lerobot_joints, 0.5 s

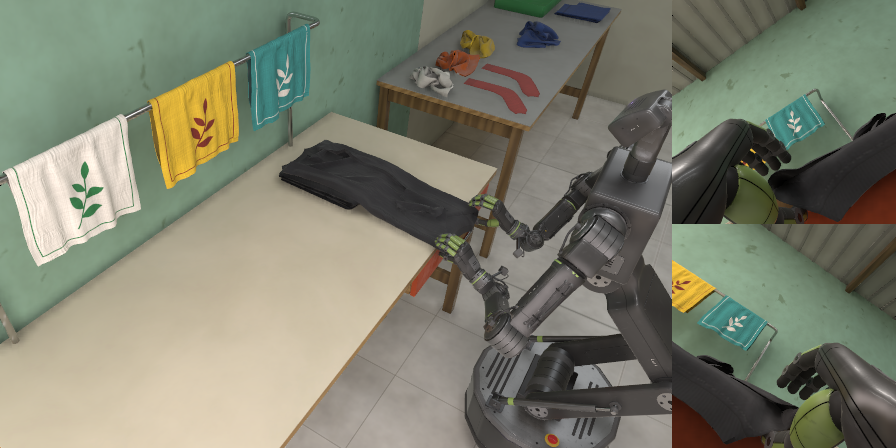R joints 21 39 -81 104 -95 -76 119, 435 -103 802, 97 14 -21, 21 3 98, 45, tips 15 17 124, 21 76 125, 4 78 125, -13 78 122, -28 76 109. L joints 24 41 -83 103 -93 -78 122, 445 121 802, 97 -13 -20, -20 3 -98, 46, tips 15 -16 124, 21 -77 126, 4 -77 125, -13 -78 121, -27 -81 109. Torso joints 338. Base. Camera 36 1438 1968, 40 -66 -63, -84 -54 3
{"right_j1.pos": 20.7, "right_j2.pos": 38.8, "right_j3.pos": -80.9, "right_j4.pos": 104.1, "right_j5.pos": -95.1, "right_j6.pos": -76.5, "right_j7.pos": 119.3, "right_grip.pos": 47, "right_thumb_x.pos": 14.9, "right_thumb_y.pos": 16.8, "right_thumb_z.pos": 124.1, "right_index_x.pos": 21.1, "right_index_y.pos": 76.0, "right_index_z.pos": 125.1, "right_middle_x.pos": 4.2, "right_middle_y.pos": 77.7, "right_middle_z.pos": 124.8, "right_ring_x.pos": -12.7, "right_ring_y.pos": 77.8, "right_ring_z.pos": 121.9, "right_little_x.pos": -27.8, "right_little_y.pos": 76.4, "right_little_z.pos": 109.0, "left_j1.pos": 23.7, "left_j2.pos": 41.0, "left_j3.pos": -83.0, "left_j4.pos": 103.2, "left_j5.pos": -93.4, "left_j6.pos": -77.9, "left_j7.pos": 121.7, "left_grip.pos": 48, "left_thumb_x.pos": 15.2, "left_thumb_y.pos": -15.9, "left_thumb_z.pos": 124.3, "left_index_x.pos": 21.2, "left_index_y.pos": -77.0, "left_index_z.pos": 125.5, "left_middle_x.pos": 4.2, "left_middle_y.pos": -77.0, "left_middle_z.pos": 125.3, "left_ring_x.pos": -12.7, "left_ring_y.pos": -77.7, "left_ring_z.pos": 121.4, "left_little_x.pos": -27.3, "left_little_y.pos": -80.5, "left_little_z.pos": 109.4, "t1.pos": 338.2, "forward.pos": 0.0, "left.pos": 0.0, "turn_left.pos": 0.0}

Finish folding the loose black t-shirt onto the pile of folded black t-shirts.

{"right_j1.pos": 20.9, "right_j2.pos": 39.2, "right_j3.pos": -80.6, "right_j4.pos": 105.2, "right_j5.pos": -94.7, "right_j6.pos": -76.1, "right_j7.pos": 118.5, "right_grip.pos": 33, "right_thumb_x.pos": 14.9, "right_thumb_y.pos": 23.5, "right_thumb_z.pos": 124.1, "right_index_x.pos": 21.0, "right_index_y.pos": 67.7, "right_index_z.pos": 125.1, "right_middle_x.pos": 4.2, "right_middle_y.pos": 70.0, "right_middle_z.pos": 124.8, "right_ring_x.pos": -12.7, "right_ring_y.pos": 67.0, "right_ring_z.pos": 121.9, "right_little_x.pos": -27.9, "right_little_y.pos": 65.9, "right_little_z.pos": 109.0, "left_j1.pos": 23.9, "left_j2.pos": 41.5, "left_j3.pos": -82.7, "left_j4.pos": 104.5, "left_j5.pos": -92.9, "left_j6.pos": -77.4, "left_j7.pos": 120.9, "left_grip.pos": 31, "left_thumb_x.pos": 15.3, "left_thumb_y.pos": -23.2, "left_thumb_z.pos": 124.3, "left_index_x.pos": 21.2, "left_index_y.pos": -66.1, "left_index_z.pos": 125.6, "left_middle_x.pos": 4.2, "left_middle_y.pos": -67.4, "left_middle_z.pos": 125.3, "left_ring_x.pos": -12.7, "left_ring_y.pos": -68.0, "left_ring_z.pos": 121.5, "left_little_x.pos": -27.3, "left_little_y.pos": -72.8, "left_little_z.pos": 109.4, "t1.pos": 338.2, "forward.pos": 0.0, "left.pos": 0.0, "turn_left.pos": 0.0}
